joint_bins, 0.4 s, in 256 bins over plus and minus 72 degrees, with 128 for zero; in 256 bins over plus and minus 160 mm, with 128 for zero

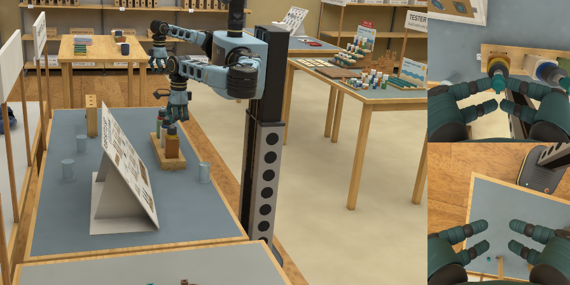R joints 116 109 -102 133 -87 105 100, 293 -405 200, 0 0 -100, -27 96 0, 28, tips 19 -22 109, 19 22 109, -19 22 109, -19 -22 109. L joints 96 75 -95 142 -89 88 -19, 319 222 158, 2 -1 -100, 7 -100 1, 13, tips 19 14 108, 19 -15 107, -19 -9 106, -19 9 106. Torso joints 684. Base. Camera 635 1873 728, -25 -90 -35, -97 25 5

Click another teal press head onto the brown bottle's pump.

128 128 128 128 128 128 128 64 128 128 128 128 128 128 128 128 128 128 128 128 127 128 127 128 126 127 128 1 128 128 128 128 129 128 128 129 128 128 127 128 128 128 128 128
